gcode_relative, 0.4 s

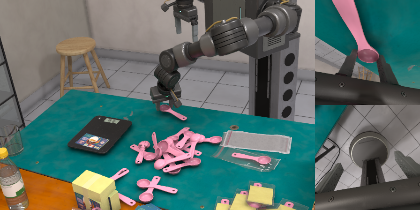R 314 -45 242, 0 0 -100, 0 -100 0, 110. L 514 73 32, -12 -45 -88, 97 -26 0, 43. Camera 1261 1470 962, -39 -77 -50, -86 50 -9

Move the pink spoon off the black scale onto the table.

T2 G91 G1 X0.0 Y0.6 Z-8.6 A0.0 B0.0 C0.0 S40.6
